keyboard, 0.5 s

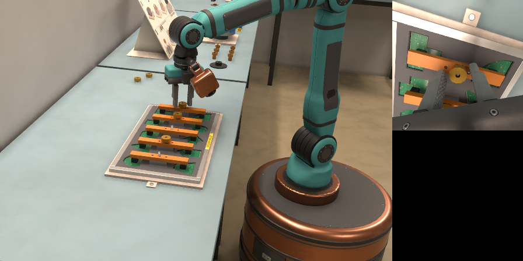R -9 588 1378, 0 100 0, 94 0 34, 36. Camera 647, 3 44 90, 100 -6 0

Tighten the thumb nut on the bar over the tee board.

> a1 f1 q56
